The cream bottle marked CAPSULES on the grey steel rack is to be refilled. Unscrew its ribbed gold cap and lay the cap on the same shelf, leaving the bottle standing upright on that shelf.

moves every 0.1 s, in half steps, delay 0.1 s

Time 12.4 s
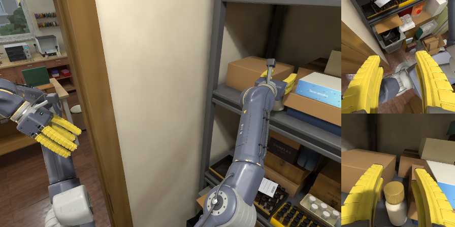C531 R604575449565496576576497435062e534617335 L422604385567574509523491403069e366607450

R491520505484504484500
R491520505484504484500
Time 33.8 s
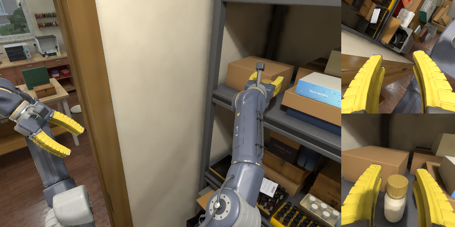C531 R594580454557498582582500443060e535615331 L421603385567574509476532408061e351609443

hold
hold
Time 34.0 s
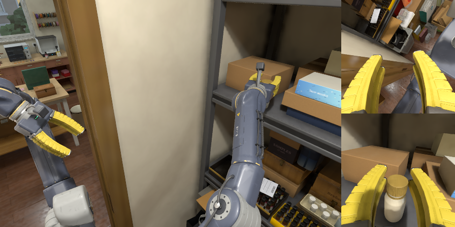C531 R594579454557498582582500443041e535615331 L421603385567574509476532408061e351609443

hold
hold
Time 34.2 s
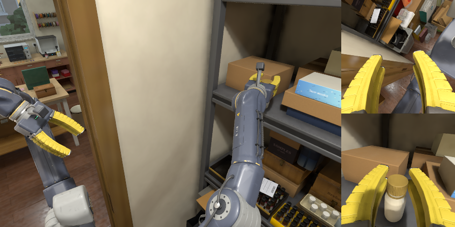C531 R594579454557498582582500443040e535615331 L421603385567574509476532408061e351609443

hold
R500494500
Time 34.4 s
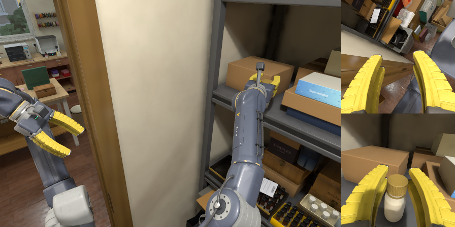C531 R594579454557498582582500443040e535615331 L421603385567574509476532408061e351609443

R500486500
R500478500
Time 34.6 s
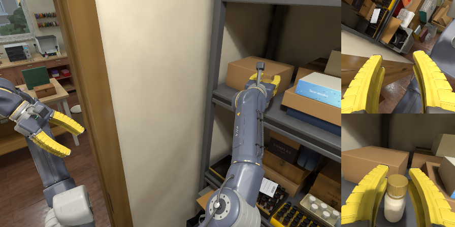C531 R594578454557498582582500443040e534615331 L421603385567574509476532408061e351609443

R500474500
R500476502
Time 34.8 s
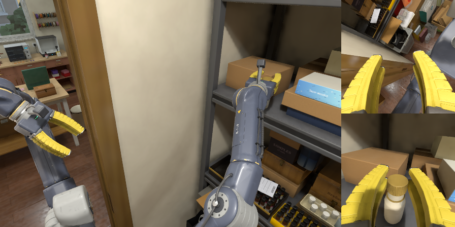C531 R595576454557498582582500443040e534616332 L421603385567574509476532408061e351609443

R500482500
R500490500
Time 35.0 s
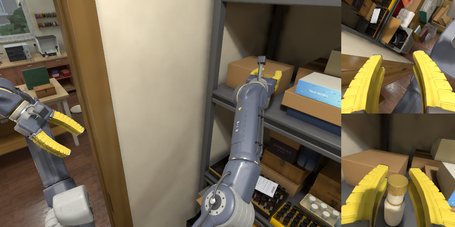C531 R594574454557499582582500443040e532616334 L421603385567574509476532408061e351609443

hold
hold
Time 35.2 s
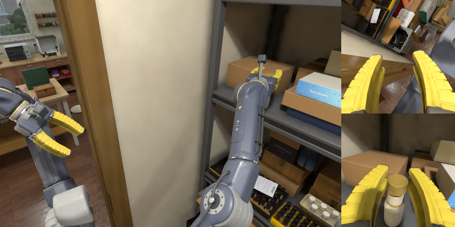C531 R594573454557498582582500443040e532616335 L421603385567574509476532408061e351609443

hold
R486498516500498500500
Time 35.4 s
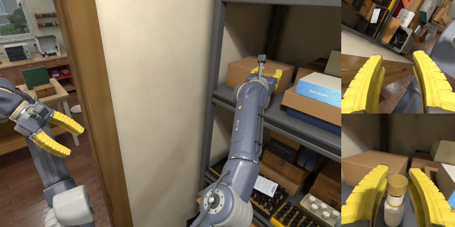C531 R594573454557498582582500443040e532616335 L421603385567574509476532408061e351609443

R468498533500496500500
R447500556500492500500
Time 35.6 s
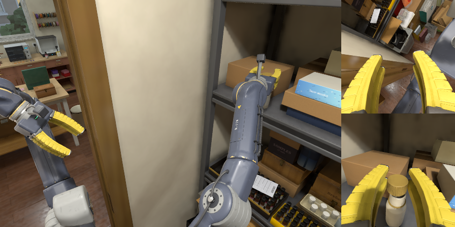C531 R593573456556498583583500444040e531616337 L421603385567574509476532408061e351609443

R436502567500488500500
R436522567500488500500
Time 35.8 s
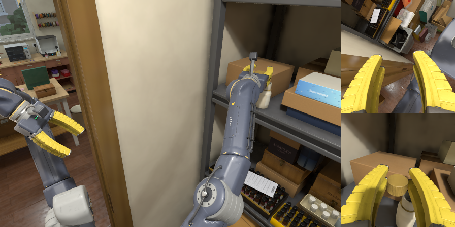C531 R585573464552499585585500448040e526618345 L421603385567574509476532408061e351609443

R443544560502490500500
R465570537
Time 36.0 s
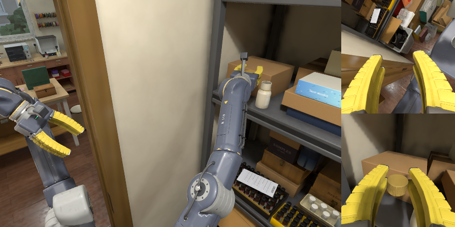C531 R579577471549498587587500451040e525619347 L421603385567574509476532408061e351609443

R486590516500496500500
R496590503e532488453
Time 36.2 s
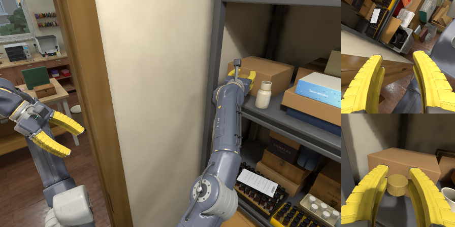C531 R577584473549497587587500451040e526619346 L421603385567574509476532408061e351609443

R500578498
R498560498
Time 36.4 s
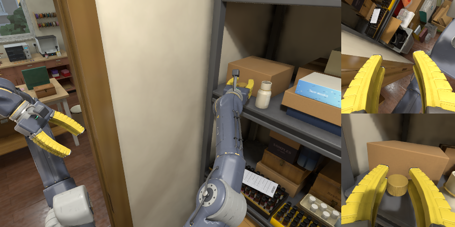C531 R577593473548497588588500452040e530618341 L421603385567574509476532408061e351609443

R500546498
R500530500
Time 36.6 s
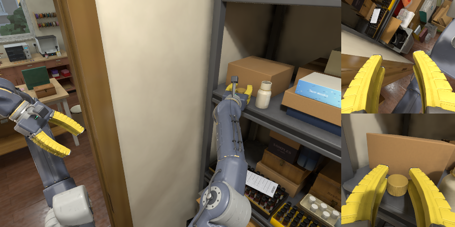C531 R577599473548498588588500452040e532618338 L421603385567574509476532408061e351609443

R500518500
hold
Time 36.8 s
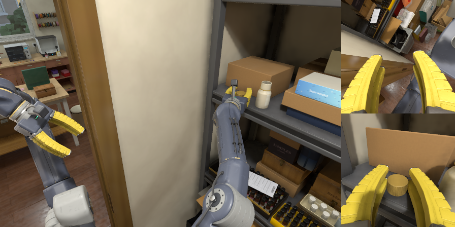C531 R577601473548498588588500452040e534619337 L421603385567574509476532408061e351609443

hold
R500502500
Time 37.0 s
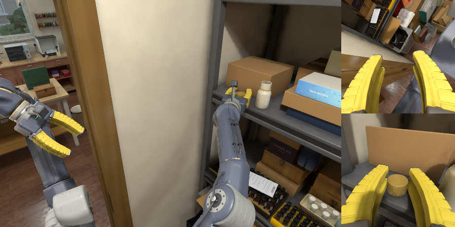C531 R577602473548498588588500452040e534620337 L421603385567574509476532408061e351609443

hold
hold
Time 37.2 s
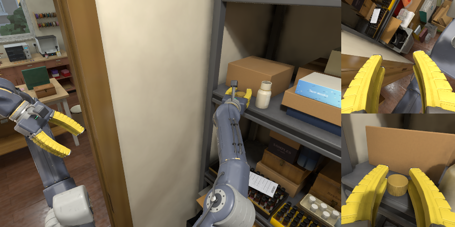C531 R577602473548498588588500452040e534620337 L421603385567574509476532408061e351609443

R500502500500500500519
hold
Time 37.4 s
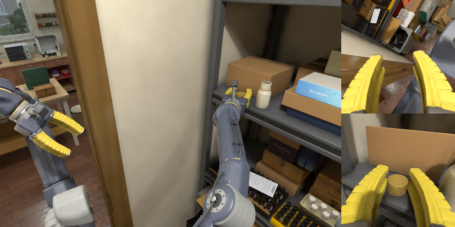C531 R577602473548498588588500452040e534620337 L421603385567574509476532408061e351609443

hold
hold
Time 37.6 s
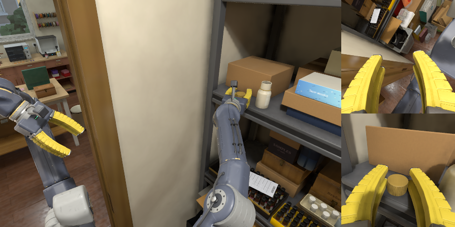C531 R577602473548498588588500452054e534620337 L421603385567574509476532408061e351609443

hold
hold
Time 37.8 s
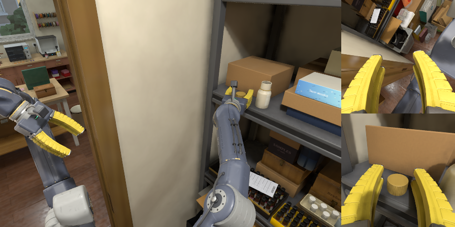C531 R577602473548498588588500452060e534620337 L421603385567574509476532408061e351609443

R497498496
R489496477
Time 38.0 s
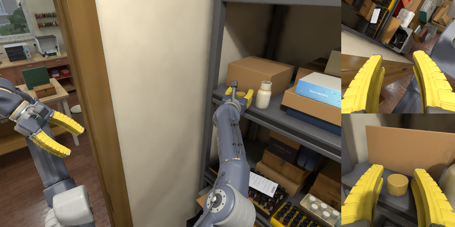C531 R577602472548498588588500452060e534620337 L421603385567574509476532408061e351609443

R476492455
R464488428e512460420
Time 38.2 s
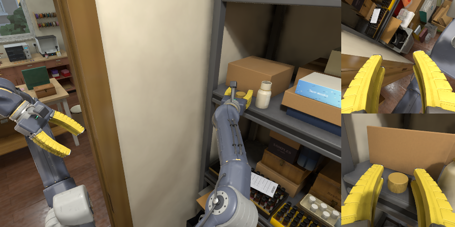C531 R574602468548498588588500452060e536617332 L421603385567574509476532408061e351609443

R454486413e510454406
R456488415e506460408
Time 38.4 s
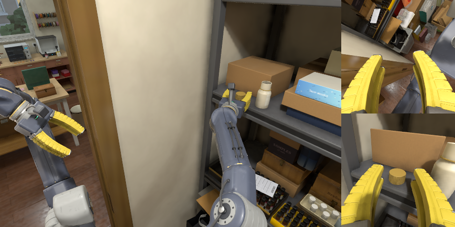C531 R571600462548497588588500452060e537615327 L421603385567574509476532408061e351609443

R464490428
R479496460
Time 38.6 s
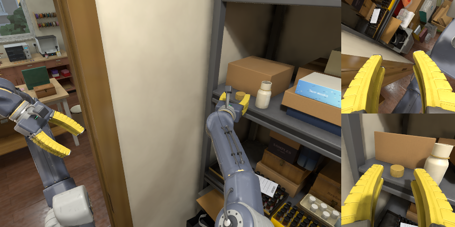C531 R565599451548497588588500452060e537609314 L421603385567574509476532408061e351609443

R492498487
hold
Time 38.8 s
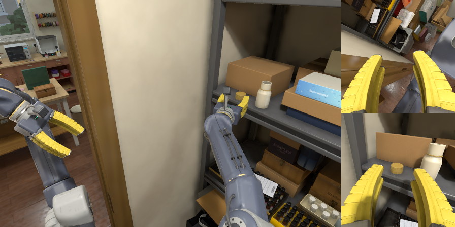C531 R564599449548498588588500452060e537609312 L421603385567574509476532408061e351609443

hold
hold
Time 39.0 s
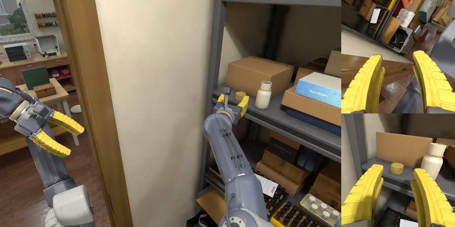C531 R564599450548498588588500452060e537609312 L421603385567574509476532408061e351609443

hold
R500502500
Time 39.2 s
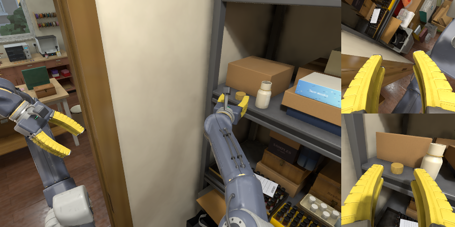C531 R564599450548498588588500452060e537609312 L421603385567574509476532408061e351609443

hold
hold
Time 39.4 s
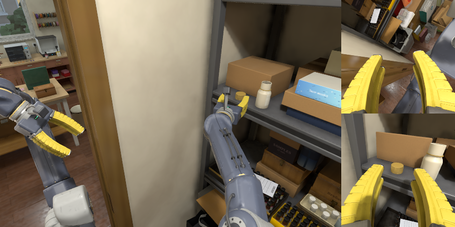C531 R564599449548498588588500452060e537609312 L421603385567574509476532408061e351609443

hold
hold
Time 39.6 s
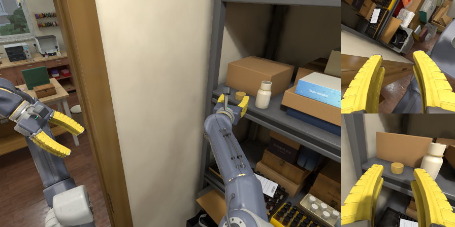C531 R564599450548498588588500452060e537609312 L421603385567574509476532408061e351609443

hold
hold
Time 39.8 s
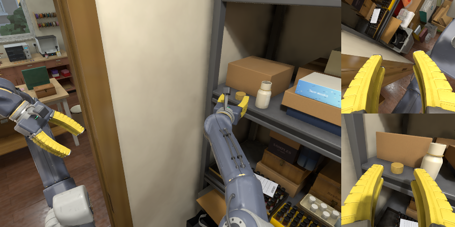C531 R564599449548498588588500452060e537609312 L421603385567574509476532408061e351609443

hold
hold
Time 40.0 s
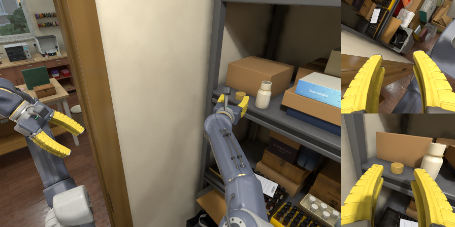C531 R564599449548498588588500452060e537609312 L421603385567574509476532408061e351609443

hold
hold
